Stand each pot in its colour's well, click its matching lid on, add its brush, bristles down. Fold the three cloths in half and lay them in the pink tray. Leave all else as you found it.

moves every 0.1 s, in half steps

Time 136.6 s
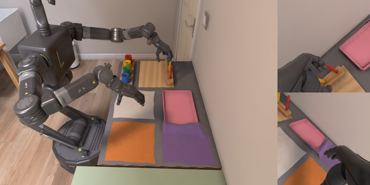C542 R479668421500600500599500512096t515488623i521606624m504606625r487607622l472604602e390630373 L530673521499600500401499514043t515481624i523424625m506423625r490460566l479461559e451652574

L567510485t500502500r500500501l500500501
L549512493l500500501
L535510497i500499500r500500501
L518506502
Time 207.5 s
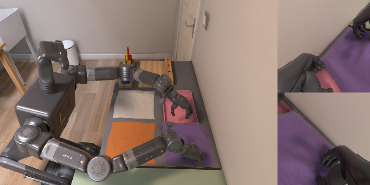C542 R549718372500600501599500514035t515524624i521574625m504574625r488575622l472577610e451682344 L545701426502600499404502528055t515488624i521418626m504418626r488417621l472415609e470673490

Rt500491501
Rt500493501i500503500
Rt500498500i500501500m500501500r500497500l500498500
Rt500505500i500497500m500499500r500493500l500494500
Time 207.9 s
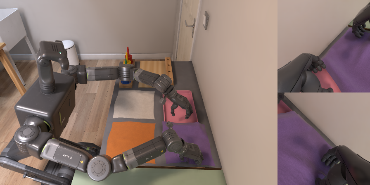C542 R549718372500600501599500514043t515518624i521578625m504575625r488576622l472578609e451682344 L545701426502600499404502528055t515488624i521418626m504418626r488417621l472415609e470673490

Rt501510499i500494500m500498500
Rt501515497i500492499m500496499
Rt501517497i500492499m500495499l500498500
Rt501513497i500494499m500493499r500498500l500497500
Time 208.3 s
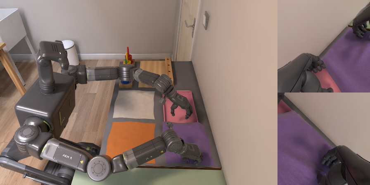C542 R549718372500600501599500514025t516531622i521569625m504574625r488570622l472573609e451682344 L545701426501600499404502528055t515488624i521418626m504418626r488417621l472415609e470673490

Rt500503500r500497500l500496500
Rm500494500r500496500l500496500
Rt499496501m500496500r500496500l500496500
Rt499497501
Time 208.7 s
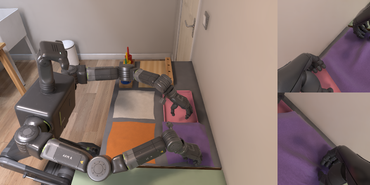C542 R549718372500600501599500514019t516534622i521566624m504570625r488566622l472568609e451682343 L545701426502600499404502528055t515488624i521418626m504418626r488417621l472415609e470673490

Ri500500501r500498500l500498500
Rt500500501m500497500
Rt501507498i500496499m500495499r500499500l500499500
Rt501514496i500492498m500492499r500498500l500498500
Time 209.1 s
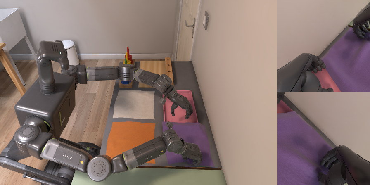C542 R549718372500600501599500514018t516534623i521565625m504569625r488564622l472566610e451682343 L545701426502600499404502528055t515488624i521418626m504418626r488417621l472415609e470673490

Rt502517494i500490497m500492498
Rt501515494i499491497m500492498r500498500l500498500
Rt501512495i499492498m500493499r500497500l500497500
Rt501510496i500493498
